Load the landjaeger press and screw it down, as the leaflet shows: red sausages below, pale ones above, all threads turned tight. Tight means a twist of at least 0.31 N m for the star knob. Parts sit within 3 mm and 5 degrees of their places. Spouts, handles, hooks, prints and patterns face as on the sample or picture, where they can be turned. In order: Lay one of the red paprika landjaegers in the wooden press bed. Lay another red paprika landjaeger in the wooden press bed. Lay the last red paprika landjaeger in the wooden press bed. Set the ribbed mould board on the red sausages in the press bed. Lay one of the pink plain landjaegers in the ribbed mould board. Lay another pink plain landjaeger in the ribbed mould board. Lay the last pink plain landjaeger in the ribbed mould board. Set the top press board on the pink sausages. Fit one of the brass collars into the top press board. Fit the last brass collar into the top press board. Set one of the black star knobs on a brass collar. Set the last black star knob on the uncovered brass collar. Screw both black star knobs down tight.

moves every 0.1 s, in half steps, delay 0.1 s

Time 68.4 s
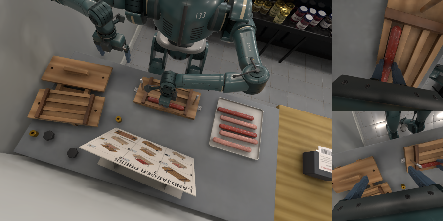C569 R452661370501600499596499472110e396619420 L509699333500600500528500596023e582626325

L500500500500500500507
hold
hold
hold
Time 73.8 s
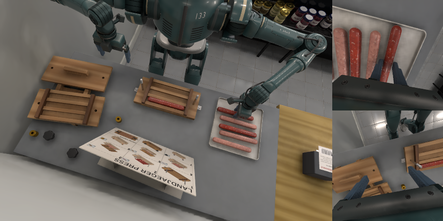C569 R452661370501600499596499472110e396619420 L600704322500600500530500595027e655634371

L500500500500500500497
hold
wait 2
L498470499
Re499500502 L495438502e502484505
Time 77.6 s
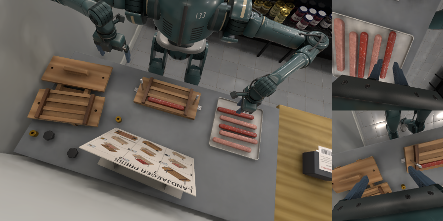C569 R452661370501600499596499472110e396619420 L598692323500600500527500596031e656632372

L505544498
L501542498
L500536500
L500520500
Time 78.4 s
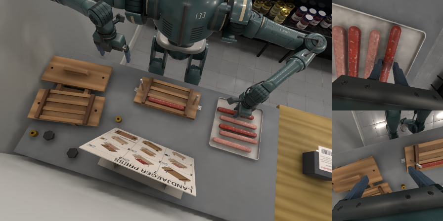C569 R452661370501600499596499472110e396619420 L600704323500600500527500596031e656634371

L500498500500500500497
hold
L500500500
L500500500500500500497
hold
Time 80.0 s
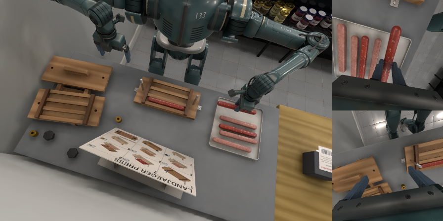C569 R452661370500600499596499472110e396619420 L593686325500600499527501596023e655631370

L419434521
L417438520
L413448520500502500500
L407458522e435456436
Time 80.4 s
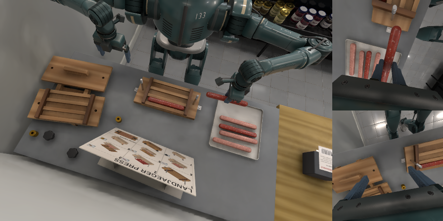C569 R452661370501600499596499472110e396619420 L575672329500600499527500596023e647624357

L402474524e424456437
L398488524
L396496523
L395498525501502503500
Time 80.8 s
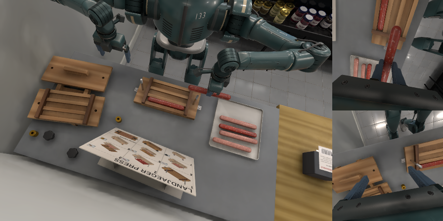C569 R452661370500600500596499472110e396619420 L553667334501600500528500596023e630615342

L395498525
L398500524e397476466
L395500525
L399506525
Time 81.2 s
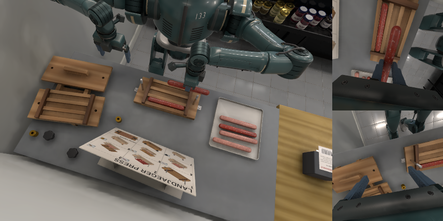C569 R452661370500600499596499472110e396619420 L529667340500600500528500596023e607610332

L415536519
L438566513500502500500
L469590505
L491598500
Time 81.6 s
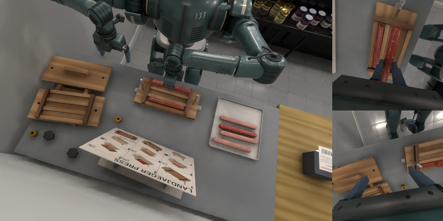C569 R452661370501600500596499472110e396619420 L512677344501600500529500596023e586612328

L502588501499500502500e493538492
L502570501
L500552500
L501538498
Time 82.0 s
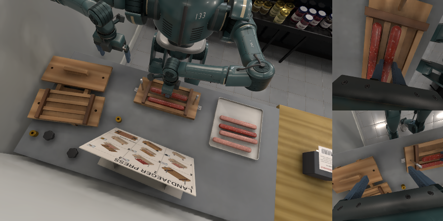C569 R452661370501600499596499472110e396619420 L512695344500600500529500596023e583621326

L501520498
L500506500
hold
hold
L500498500500500500507
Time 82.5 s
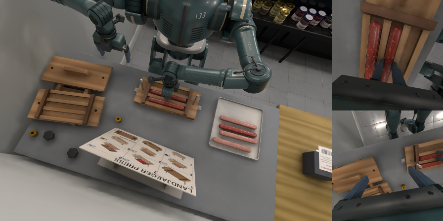C569 R452661370501600499596499472110e396619420 L512699344500600500529500596023e582624326

hold
hold
hold
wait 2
L503474499
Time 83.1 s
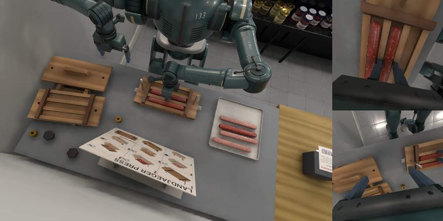C569 R452661370501600499596499472110e396619420 L512698344500600500529500596030e582624326

L506446496
L527432486
L548432474
L566440465
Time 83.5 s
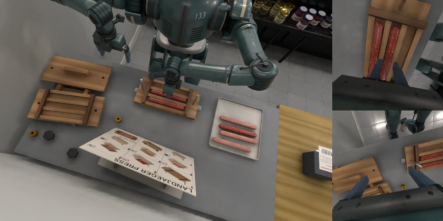C569 R452661370501600499596499472110e396619420 L515689343500600500529500596030e587619326

L574450460
L578454458
L581456457
L582464457e582492533
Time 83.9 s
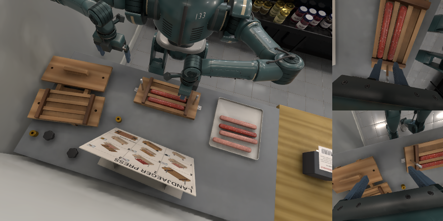C569 R452661370501600499596499472110e396619420 L531677334499600500529500596030e606615330

L583476456e578498535
L587492453500498500500e576512536
L587504453e569516537
L587512453e562524537
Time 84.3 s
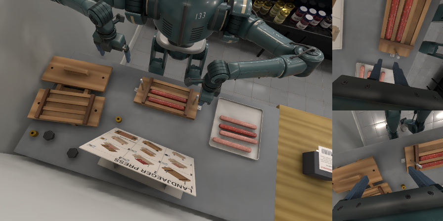C569 R452661370501600499596499472110e396619420 L549671324499600500529501596030e624615338

L587516453e555522538
L587516453
L585516452
L584516454
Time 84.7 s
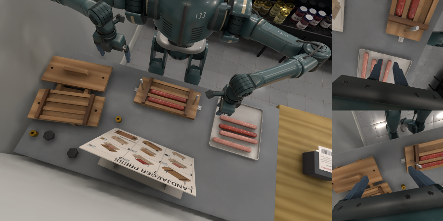C569 R452661370501600499596499472110e396619420 L569674314499600500528501596030e637620347

L578514458
L563512466
L545508475
L524504487
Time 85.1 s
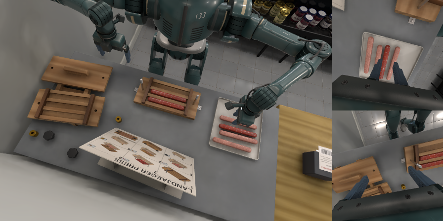C569 R452661370501600499596499472110e396619420 L586677305499600500528501596030e644624353

hold
hold
hold
hold
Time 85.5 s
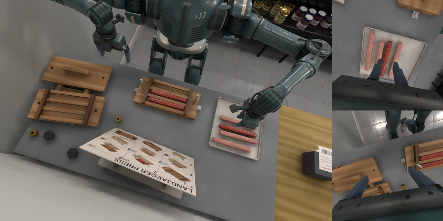C569 R452661370501600499596499472110e396619420 L589678303499600500528501596030e644625354

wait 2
L518524495
L537550491
L545564490
L542566491501500498500
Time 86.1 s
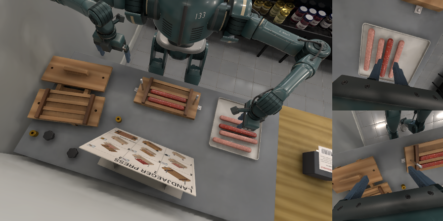C569 R452661370501600499596499472110e396619420 L593683302499600499528501596030e646627356

L529562494
L517554497
L507548499e500506500
L501542498e495502493
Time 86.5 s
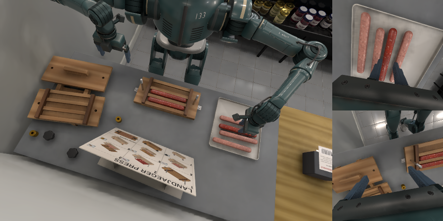C569 R452661370501600499596499472110e396619420 L599697301500600500528500596030e647631357

L496526494
L496508489
L499500497
L502502505
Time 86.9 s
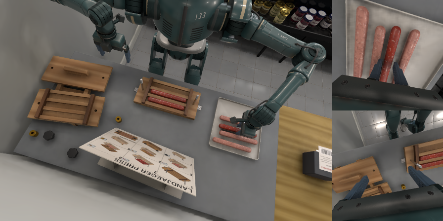C569 R452661370501600499596499472110e396619420 L599703299500600500528500596030e646631356

L502506505
L499508502
L500506500
hold
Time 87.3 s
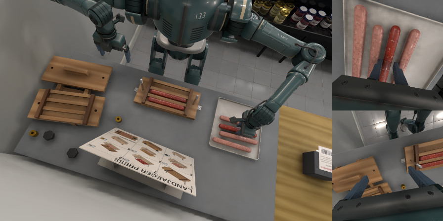C569 R452661370501600499596499472110e396619420 L599704300500600500528500596030e646632356

L500500500
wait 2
L500500500500500500497
hold
L500500500500500500497
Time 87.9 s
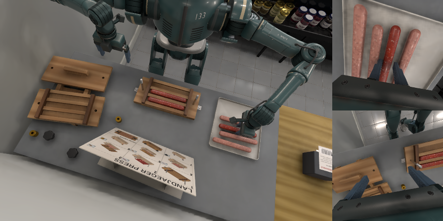C569 R452661370501600499596499472110e396619420 L599704300500600500528500596028e646632356

hold
L500500500500500500497
hold
hold
L500500500500500500497
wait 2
L500472500
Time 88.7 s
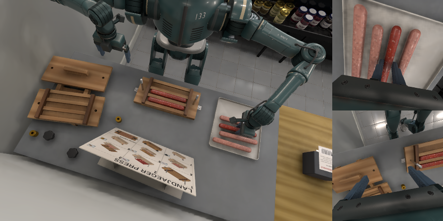C569 R452661370501600499596499472110e396619420 L599704300500600500528500596023e646632356

L495442502
L478424514
L458422527
L442428539
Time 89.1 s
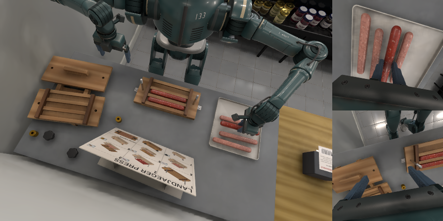C569 R452661370501600499596499472110e396619420 L597694301500600500528500596023e647629357

L429440546
L425446550e481472480
L425446550
L425448550
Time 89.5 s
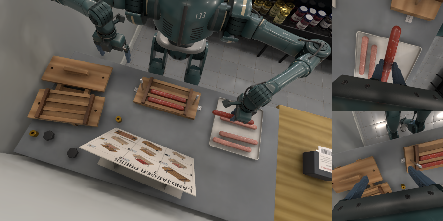C569 R452661370501600500596499472110e396619420 L583679311500600500528500596023e644624354

L423452550
L418462551
L417474553e449468462
L413486556e441468461
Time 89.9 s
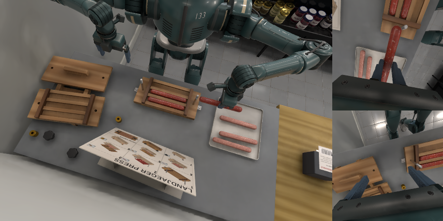C569 R452661370501600500596499472110e396619420 L565669322500600500528500596023e636618347

L413494556e432470461
L411498555
L413498556
L412498558
